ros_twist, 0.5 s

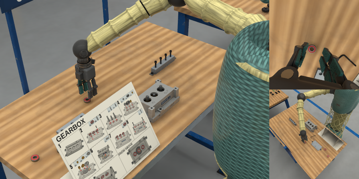R 873 -124 61, -2 0 -100, -99 14 2, 48. Base. Camera -147 1079 1242, 43 -68 -60, -85 -52 -2

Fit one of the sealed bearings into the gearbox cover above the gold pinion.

twist: {linear: {x: 0.010, y: 0.005, z: -0.005}, angular: {x: 0.00, y: -0.01, z: 0.00}}
gripper: {position: 0.048}
cmd_vel: {linear: {x: 0.000, y: 0.000}, angular: {z: 0.000}}
